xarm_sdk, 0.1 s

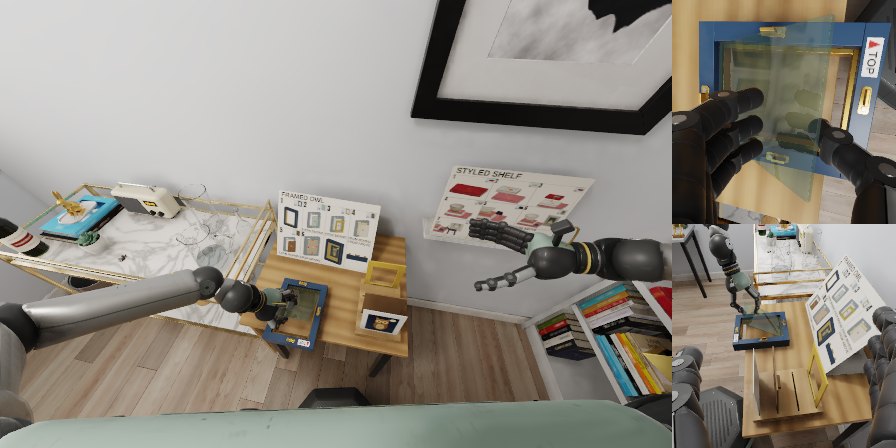R 399 -326 428, 30 89 -34, 95 -30 7, 126, tips 0 -75 145, 23 74 147, 0 74 147, -23 74 147. L 417 152 99, 20 -35 -92, -94 20 -28, 35, tips 0 28 145, 23 -24 147, 0 -24 146, -23 -24 147. Base. Camera 132 -3 843, 66 -2 -75, -3 -100 0
right.set_servo_cartesian([399.0, -326.0, 428.4, 168.8, -69.5, 83.0])
right.set_gripper_position(850)
right.move_thumb(0.0, -75.3, 145.1)
right.move_index(23.0, 73.6, 146.7)
right.move_middle(0.0, 73.6, 146.7)
right.move_ring(-23.0, 73.6, 146.7)
left.set_servo_cartesian([416.9, 152.5, 99.3, -163.2, -16.9, -106.9])
left.set_gripper_position(234)
left.move_thumb(0.0, 28.1, 145.2)
left.move_index(23.0, -24.2, 146.7)
left.move_middle(0.0, -24.3, 146.4)
left.move_ring(-23.0, -23.8, 146.6)
base.move(0.0, 0.0, 0.0)

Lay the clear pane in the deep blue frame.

right.set_servo_cartesian([398.7, -326.1, 428.5, 169.0, -69.5, 82.8])
left.set_servo_cartesian([404.7, 154.7, 76.5, -165.1, -14.2, -105.9])
left.set_gripper_position(281)
left.move_thumb(0.0, 32.1, 144.2)
left.move_index(23.0, -26.2, 146.7)
left.move_middle(0.0, -26.3, 146.4)
left.move_ring(-23.0, -25.8, 146.6)
base.move(-0.1, 0.0, 0.0)
